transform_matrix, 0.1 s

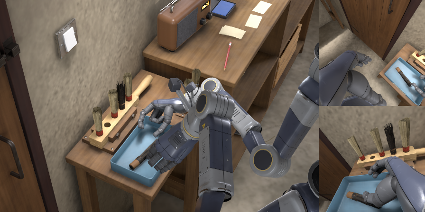R 583 -155 83, 35 77 -54, 91 -41 1, 43, tips 15 18 124, 24 76 125, 6 76 125, -10 41 66, -22 39 60. L 472 62 286, 15 -56 -81, -61 -70 37, 96, tips 15 12 123, 21 -106 124, 4 -106 125, -13 -107 122, -28 -104 102. Camera 291 884 1264, 17 -69 -71, -97 -24 0
right matrix: 0.215 0.914 0.345 0.583 0.494 -0.406 0.769 -0.155 0.843 0.005 -0.538 0.083; gripper: 0.043; thumb: 0.015 0.018 0.124; index: 0.024 0.076 0.125; middle: 0.006 0.076 0.125; ring: -0.010 0.041 0.066; little: -0.022 0.039 0.060
left matrix: 0.777 -0.612 0.146 0.472 -0.443 -0.697 -0.564 0.062 0.447 0.374 -0.812 0.286; gripper: 0.096; thumb: 0.015 0.012 0.123; index: 0.021 -0.106 0.124; middle: 0.004 -0.106 0.125; ring: -0.013 -0.107 0.122; little: -0.028 -0.104 0.102

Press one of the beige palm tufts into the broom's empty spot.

right matrix: 0.237 0.918 0.319 0.573 0.597 -0.396 0.698 -0.175 0.767 0.025 -0.641 0.113; thumb: 0.015 0.017 0.124; index: 0.024 0.077 0.125; little: -0.021 0.040 0.059
left matrix: 0.777 -0.613 0.147 0.471 -0.443 -0.697 -0.564 0.062 0.448 0.373 -0.812 0.286
